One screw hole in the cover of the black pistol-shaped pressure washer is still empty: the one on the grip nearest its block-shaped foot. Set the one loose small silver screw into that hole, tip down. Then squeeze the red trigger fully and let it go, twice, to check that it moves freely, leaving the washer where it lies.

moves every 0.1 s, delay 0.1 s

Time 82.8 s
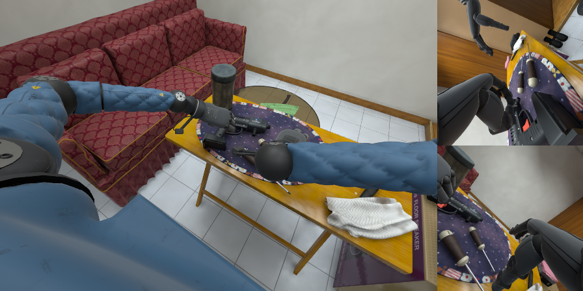C550 R548615333529593521550466580096t517487622i529606623m506607625r482607621e587551267 L507624378549574546416526547000t517463608i524448610m506456570r487460562e406564330

R502538501e495546491 L491497504512508487500
R502530500501500499500 L493498503511507488500
R501521499 L494498503509505491500
R500510499 L497498501505503495500
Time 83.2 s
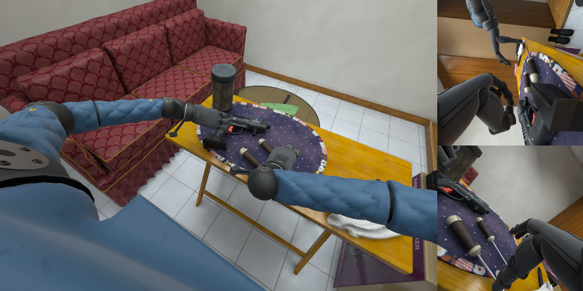C550 R549629333531592523549463579096t517487622i529606623m506607625r482607621e585564265 L504623380565557550426531560000t517463608i524448610m506456570r487460562e404572325

L499498499502501498500
hold
hold
hold
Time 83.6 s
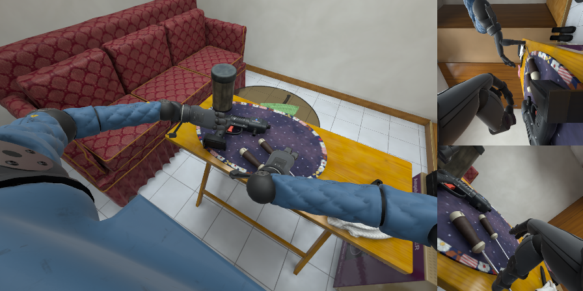C550 R549630333531592523549463579096t517487622i529606623m506607625r482607621e585565265 L504623380566555551427532561000t517463608i524448610m506456570r487460562e404573324

hold
R501498498
hold
R501498498
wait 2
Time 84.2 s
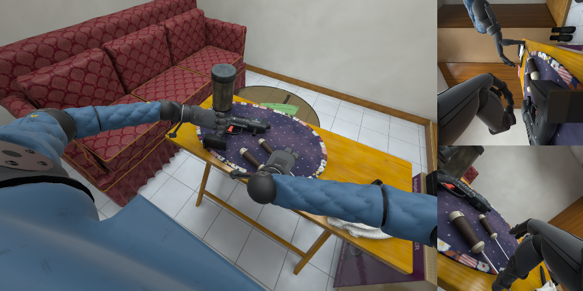C550 R549630333531592523549463579096t517487622i529606623m506607625r482607621e585564265 L504623380566555551427532561000t517463608i524448610m506456570r487460562e404573324

hold
L501504499501500499500
L501511500501499498500
L501515499500499497500
L500514499501499497500
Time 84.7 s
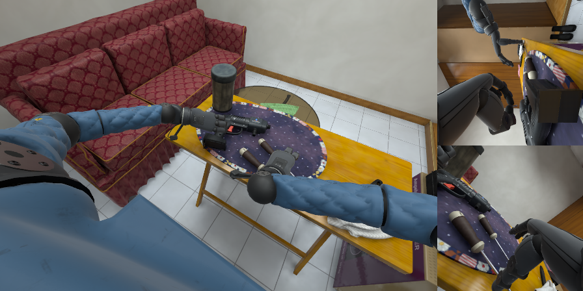C550 R549630333531592523549463579096t517487622i529606623m506607625r482607621e585564265 L504627381567553551428534560000t517463608i524448610m506456570r487460562e406577323

L500512499501499498500
L500508499
L501505499
L500503499
